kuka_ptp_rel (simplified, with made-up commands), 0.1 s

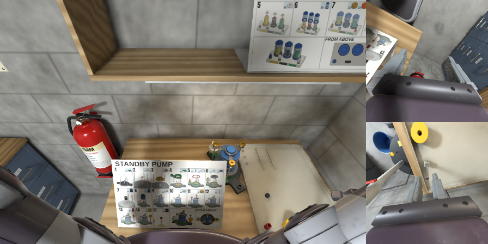R joints 68 12 26 101 1 40 25, 197 -525 163, 1 0 -100, 100 -7 1, 26. L joints 69 -13 28 133 0 33 -52, 135 386 178, 0 -1 -100, -30 95 -1, 94. Torso joints 770. Base. Camera 22 1 770, 72 1 -69, 1 -100 0

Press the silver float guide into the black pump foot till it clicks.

R: PTP_REL {A1 -0.02, A2 0.80, A3 0.74, A4 -0.03, A5 0.03, A6 -1.52, A7 -0.01}
